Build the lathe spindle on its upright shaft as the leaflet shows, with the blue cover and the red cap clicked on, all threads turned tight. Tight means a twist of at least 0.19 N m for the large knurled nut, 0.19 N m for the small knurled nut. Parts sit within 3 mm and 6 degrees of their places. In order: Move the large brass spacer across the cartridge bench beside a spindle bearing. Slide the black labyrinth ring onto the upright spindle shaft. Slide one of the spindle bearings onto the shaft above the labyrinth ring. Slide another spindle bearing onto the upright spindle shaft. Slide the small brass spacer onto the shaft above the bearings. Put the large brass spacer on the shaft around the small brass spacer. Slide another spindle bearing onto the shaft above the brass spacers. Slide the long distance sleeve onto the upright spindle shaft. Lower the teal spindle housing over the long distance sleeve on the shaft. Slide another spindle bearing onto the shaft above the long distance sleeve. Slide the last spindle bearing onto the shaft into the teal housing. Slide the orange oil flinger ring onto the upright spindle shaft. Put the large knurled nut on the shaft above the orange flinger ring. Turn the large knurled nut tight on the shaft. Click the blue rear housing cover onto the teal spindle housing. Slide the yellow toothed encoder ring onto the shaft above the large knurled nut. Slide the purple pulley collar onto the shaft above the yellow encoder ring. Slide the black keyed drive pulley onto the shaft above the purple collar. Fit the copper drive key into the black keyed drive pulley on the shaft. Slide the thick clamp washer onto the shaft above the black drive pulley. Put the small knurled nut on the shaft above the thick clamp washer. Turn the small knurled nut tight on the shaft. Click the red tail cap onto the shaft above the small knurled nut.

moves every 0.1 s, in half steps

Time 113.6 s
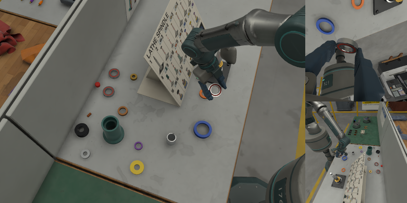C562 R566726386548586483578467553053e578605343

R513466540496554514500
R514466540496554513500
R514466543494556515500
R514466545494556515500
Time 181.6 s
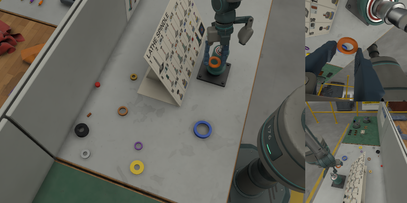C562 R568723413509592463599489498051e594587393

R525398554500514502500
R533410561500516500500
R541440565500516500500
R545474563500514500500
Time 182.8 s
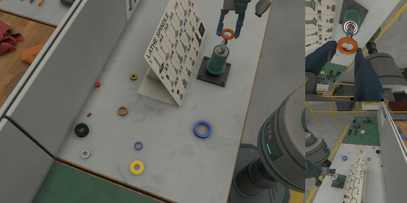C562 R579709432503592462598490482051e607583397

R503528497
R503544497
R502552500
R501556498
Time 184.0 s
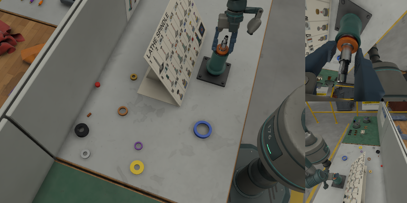C562 R579733433503592462598490482051e602597407

R503508497500500500511
R503504497
hold
hold
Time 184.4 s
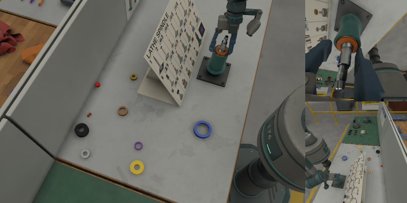C562 R579735433503592462598490482062e602598408

hold
R503498497
R507498496
hold
hold
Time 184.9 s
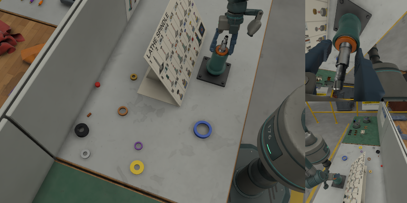C562 R580735432503592462598490482062e602598408

hold
R501476506
R502452516
R505432530
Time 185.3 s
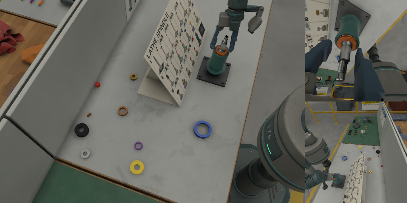C562 R580730434503592462598490482062e603596407

R509422543504500501500
R506414554510500499500
R493412553514500499500
R459424518515498500500
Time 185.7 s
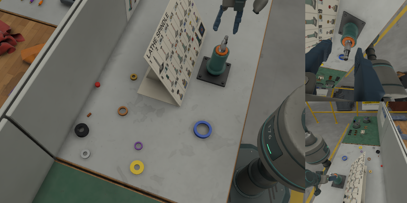C562 R581715444503594467598491482062e607588402

R424438475511496501500
R405452446506494501500
R404462435504492501500
R406468434505494503500
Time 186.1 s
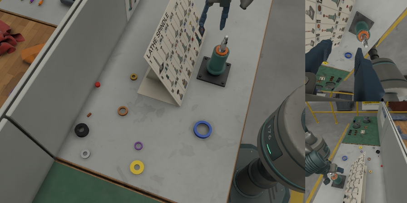C562 R564702438504596474598492485062e600582391

R408468432505494505500
R407470433503494506500
R404472432505494505500
R403476433505496505500
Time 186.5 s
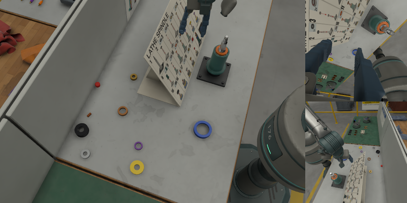C562 R543696424503597478599495489062e593579381

R403480434505496505493
R403486433505494505500
R404494432505494506500
R405504430504496504500
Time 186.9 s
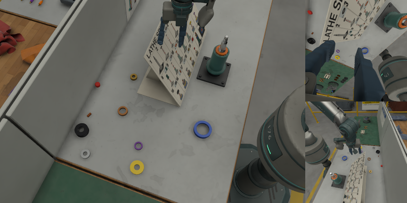C562 R518693408500598482600499493055e584580372

R408516431506496502500
R411532432506496502500
R416546435504496502500
R425564442506496500500
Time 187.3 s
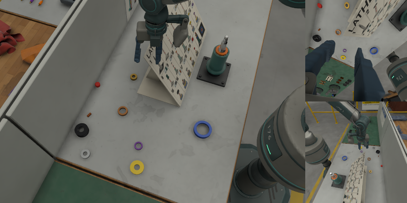C562 R501698395501599486600499496055e571588366

R432578451506496498500
R440590458506498498500
R449600468506498498500
R457606477506500498500
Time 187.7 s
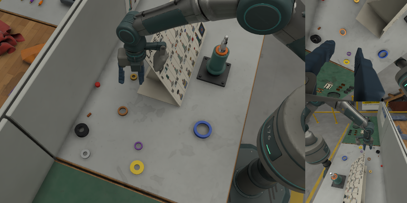C562 R486716385504599491600496498055e557604363

R464610485506500498500
R468612489508500498500
R470614493508498498500
R472614497506498500500
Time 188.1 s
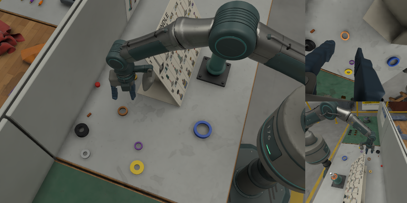C562 R476743382508600496600492499055e546626361

R476614501506500502500
R482604503504500502500
R490592500504498502500
R496572502
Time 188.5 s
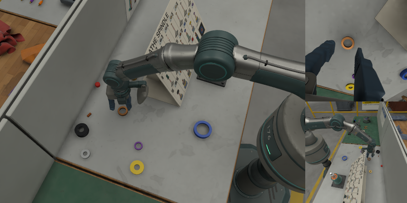C562 R471766382508600499600492499055e541648361

R500550502
R502524502
hold
R504498498
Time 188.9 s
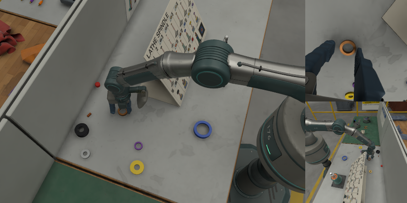C562 R470773382508600499600492499055e541655361

hold
hold
R504506502
R504516504
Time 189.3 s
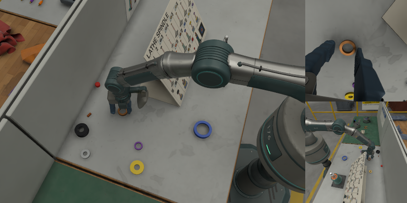C562 R470774382507600499600493499055e541656361

R504520504
R502518500
R504512498
R504508496500500500490
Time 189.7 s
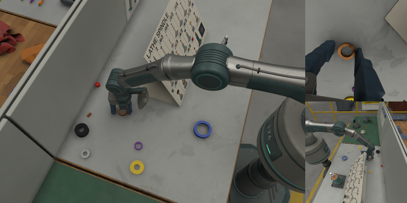C562 R470777383507600500600493499055e541660361

R504510498500500498482
hold
hold
hold
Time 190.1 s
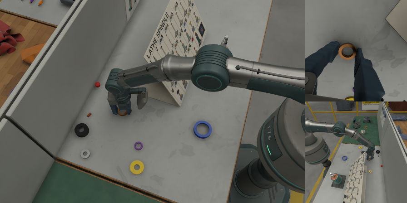C562 R470777383507600500600493499045e541660361

R508510496500500498491
hold
hold
R508486496
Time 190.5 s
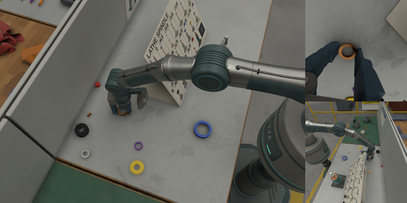C562 R470777383507600500600493499045e541661361

R510460496
R514424498500498498500
R526402495500496496500
R538390493502494494500
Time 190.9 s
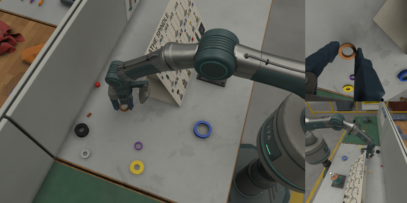C562 R474762382509600500600491501045e541645361

R548384491502492492500
R556382494502492492500
R560384497500492492500
R568390500500492492500
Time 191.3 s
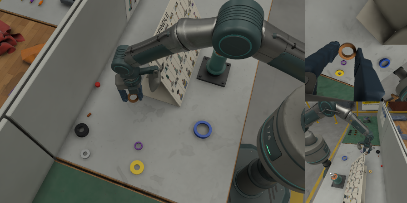C562 R484740381513599502599487507045e548618359

R576398505500494494500
R587410515498496496500
R597420524496498496500
R604434533496498496500
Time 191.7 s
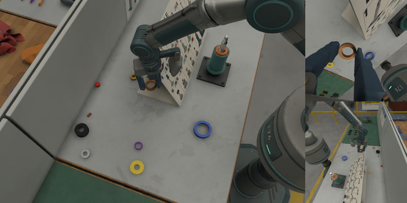C562 R505720385516599501598484511045e561597360

R605444544496500498500
R604456554496502498500
R604462562498504500500
R602470567498504500500
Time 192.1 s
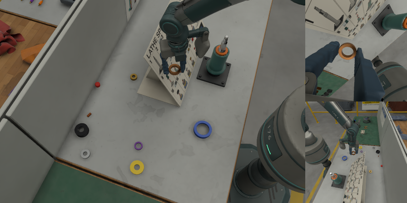C562 R524712396515599499598485510045e575583365

R600474570500504500500
R598478573500504502500
R599480573500506502500
R601482572502506502500
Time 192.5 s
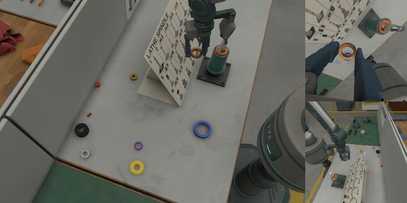C562 R548708413513599497599487506045e589577372

R602484573504504504500
R601486574504506504500
R599490574502506504500
R590496566502504504500
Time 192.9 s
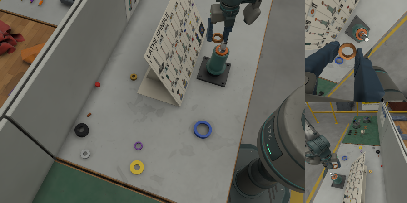C562 R569706429509600498600491502045e601573379

R576506556504504502500
R552520538504504502500
R530528520
R514520508
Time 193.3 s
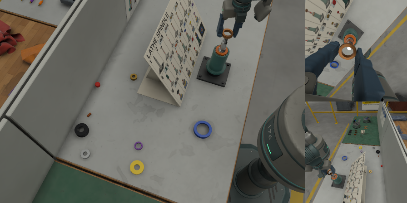C562 R579710437508600499600492499045e606574385

hold
hold
R504496498
hold
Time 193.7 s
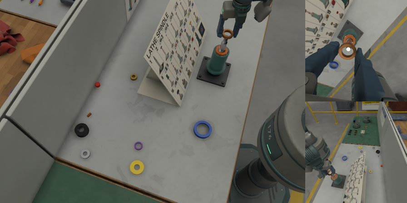C562 R579711437508600499600492499045e606575385

hold
R502514498
R504530498
R504546498
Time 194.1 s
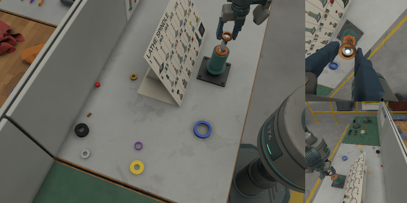C562 R579716437508600499600492499045e605577387

R504552498
R502550498
R502544498
R502534496
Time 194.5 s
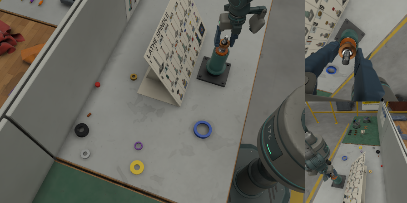C562 R579727437508600499600492499045e602583393

R502524498
R502516498
R502510498
R502504498
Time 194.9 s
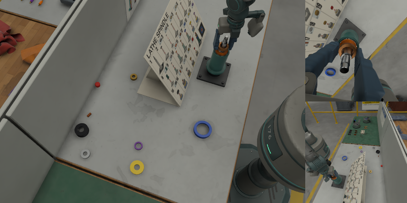C562 R579731437508600499600492499045e600586396

hold
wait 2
R502502498
R502506498
R502508498
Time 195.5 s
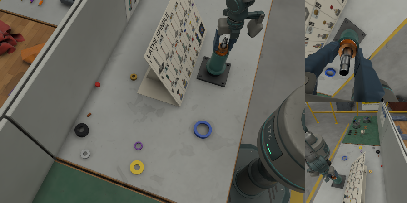C562 R579732437508600499600492499045e600586396

R502508498
R502508498
R502496498
hold
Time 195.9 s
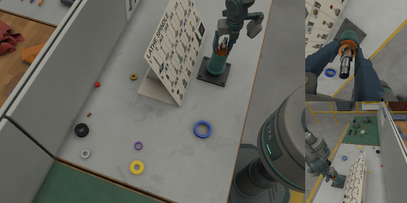C562 R579733437508600499600492499045e599587397

hold
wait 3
R502498492500534500500
R502498484502570500500
R498498480502592500500
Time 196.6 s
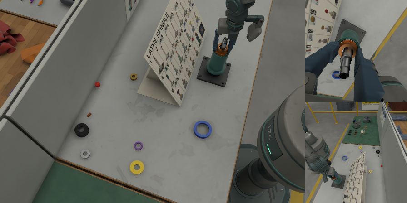C562 R579733436507600498596492474045e599587397

R492498479500602500500
R488498481498608501500
R485498484500608500500
R482498490500608500500
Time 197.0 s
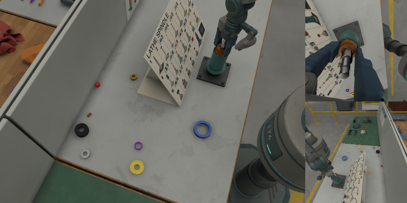C562 R576733432504600494549493413045e599587396

R481498494500608500500
R480498498499608502500
R480498504500608502500
R481498508500608500500
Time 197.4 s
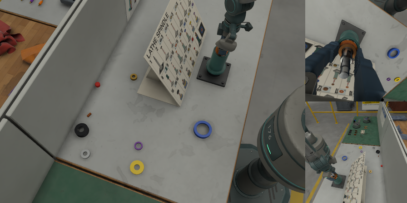C562 R572733431498600492470492405045e598587396

R483498512502608499500
R487498517503608501500
R490498519503608500500
R495498521503608500500
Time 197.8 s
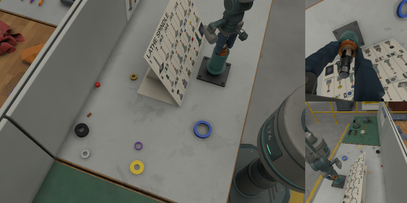C562 R568733434494600495415492448045e598588397

R500498524504608500500
R505498524504608499500
R510498524502608498500
R514498522502608498500
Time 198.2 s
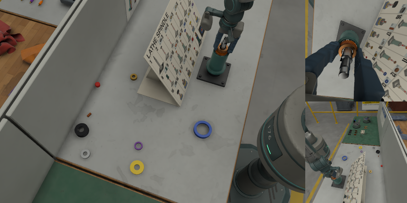C562 R568733438492600502404492527045e599588397

R518498518501608497500
R520498515502606496500
R524498512501606496500
R526498507501608498500
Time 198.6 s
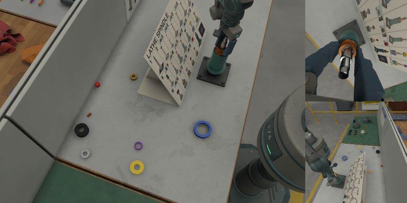C562 R571733442497600507463492593045e599588397

R526498504501606498500
R525498498500596498500
R522498497500580498500
R516498497500548498500
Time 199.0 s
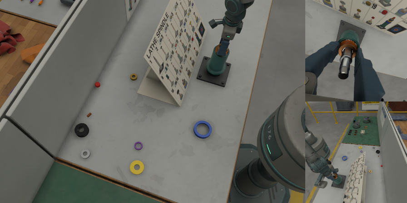C562 R575733442502600507534493594045e599588397

hold
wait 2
R502496499500500500500
hold
hold
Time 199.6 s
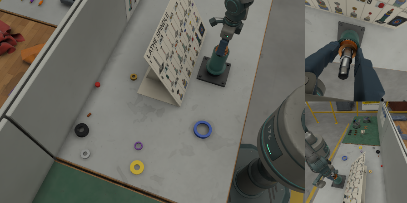C562 R576733442503600507541493591045e599588397

hold
R501496497500500500500
hold
hold
hold
R501498497500500500511
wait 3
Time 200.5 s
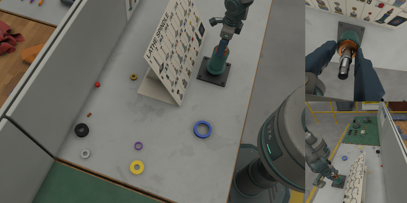C562 R575733442503600507542493591052e599588397

R504496498
R506494504506498499500
R506492508510488498500
R496494506506460499500
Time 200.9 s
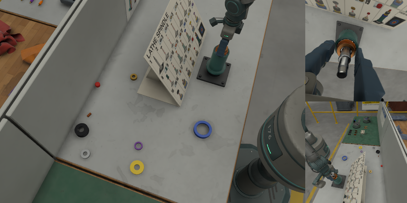C562 R576732443504599510538489592056e599587396

R486496504502430499500
R481498500500412500500
R479498495500404502500
R478498492500402502500
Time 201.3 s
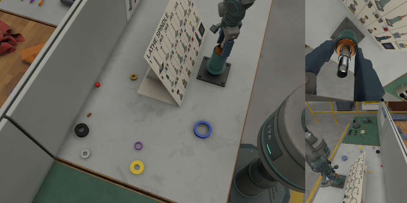C562 R572733444497599512478488597056e599587396

R480496490500404502500
R483496484499402502500
R487498480499400502500
R489498476500398500500
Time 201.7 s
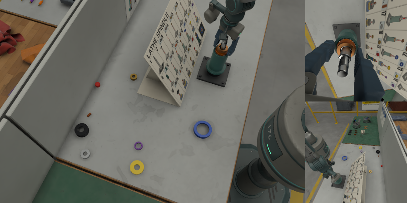C562 R568732442491599507424488564056e599587397

R492496476500394500500
R496496473499390503500
R503498470499390502500
R509498472498390500500
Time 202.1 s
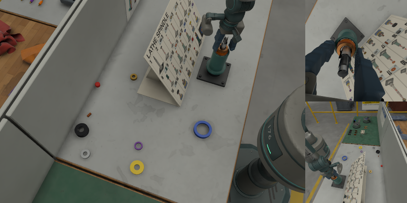C562 R566732436488599497403488481056e599587397

R515496474498390500500
R518498477499390502500
R523498480499390502500
R527498485500390500500
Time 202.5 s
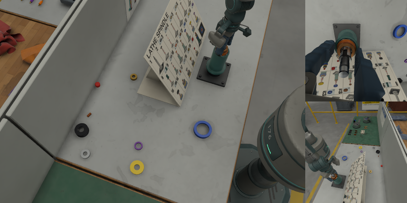C562 R570732431494599489449488415056e599587397

R528496492500390500500
R528498496500390500500
R528498500498390500500
R528498506498392500500
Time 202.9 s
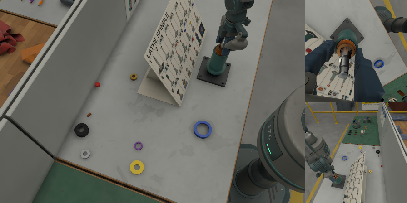C562 R576732430503599488529488405056e599587397

R523496513500392500500
R521496515500390500500
R518498519500390500500
R512498521500396500500
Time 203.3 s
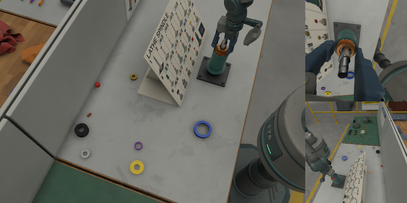C562 R580732433510599493585488448056e599587397

R506498521502408499500
R502496514502432499500
R496496504500466500500
R494498500500492500481
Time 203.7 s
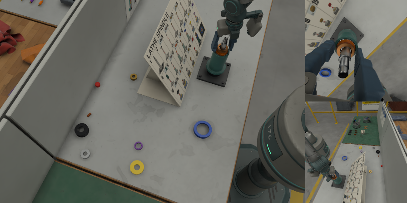C562 R580732438513599501599487506056e598587396

hold
hold
R502496498502500502500
hold
